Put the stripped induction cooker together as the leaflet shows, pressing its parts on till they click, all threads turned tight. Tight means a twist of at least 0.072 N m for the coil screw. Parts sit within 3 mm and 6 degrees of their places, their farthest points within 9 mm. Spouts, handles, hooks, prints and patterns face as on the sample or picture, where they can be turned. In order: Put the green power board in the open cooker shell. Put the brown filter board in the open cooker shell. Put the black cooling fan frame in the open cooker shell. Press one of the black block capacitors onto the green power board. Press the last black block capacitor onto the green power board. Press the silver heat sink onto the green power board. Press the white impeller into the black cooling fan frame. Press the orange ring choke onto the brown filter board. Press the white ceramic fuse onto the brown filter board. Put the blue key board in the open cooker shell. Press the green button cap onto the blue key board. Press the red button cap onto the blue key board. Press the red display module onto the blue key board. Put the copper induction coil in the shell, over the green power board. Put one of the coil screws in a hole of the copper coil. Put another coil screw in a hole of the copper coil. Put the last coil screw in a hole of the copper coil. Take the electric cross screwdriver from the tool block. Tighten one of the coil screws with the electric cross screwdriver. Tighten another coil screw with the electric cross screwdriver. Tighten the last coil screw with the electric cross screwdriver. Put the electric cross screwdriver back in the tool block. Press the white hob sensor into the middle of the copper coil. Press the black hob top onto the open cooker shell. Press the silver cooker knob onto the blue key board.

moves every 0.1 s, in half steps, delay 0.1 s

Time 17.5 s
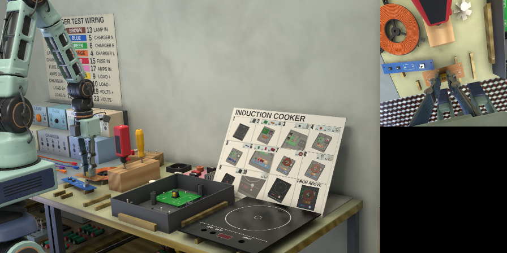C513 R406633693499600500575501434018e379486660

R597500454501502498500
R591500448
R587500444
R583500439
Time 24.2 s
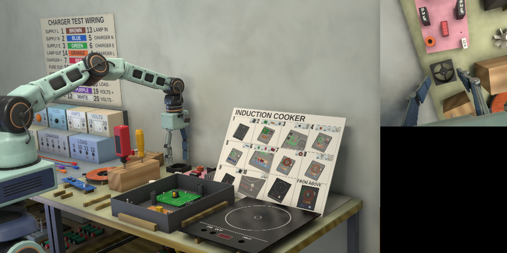C513 R477645757499600500434500425079e413549703

R501512498
R505522496
R504528498
R501526498
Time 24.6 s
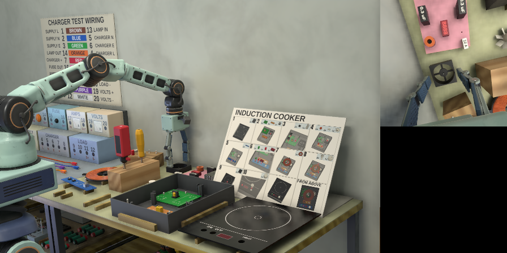C513 R477647757499600500434500425079e414550703

R500514500
R500504500
hold
R500500500500500500485
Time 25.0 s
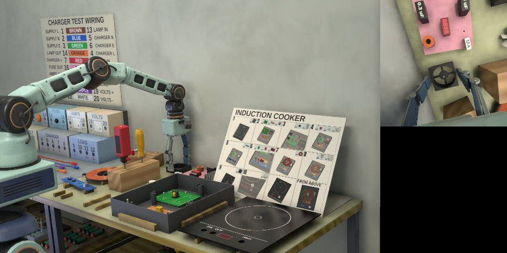C513 R477651757499600500434500425079e414552703

hold
R500500500
hold
hold
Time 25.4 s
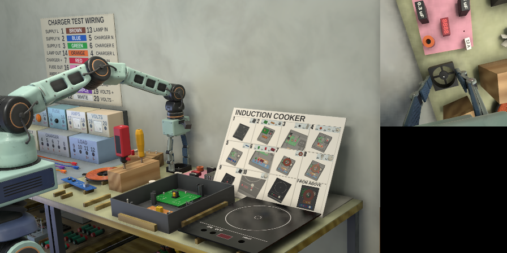C513 R477651757499600500434500425069e414552703

hold
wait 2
R500490500
R500476500
R500452496
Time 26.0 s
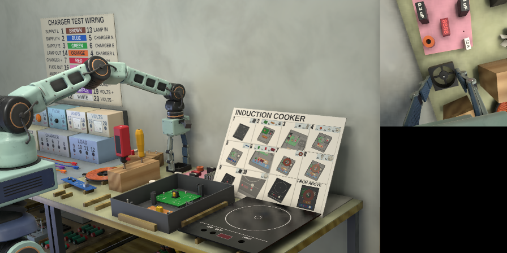C513 R477649757499600500434500425069e414552703

R503436486e486458497
R509430459e485438489
R515442433
R523460412
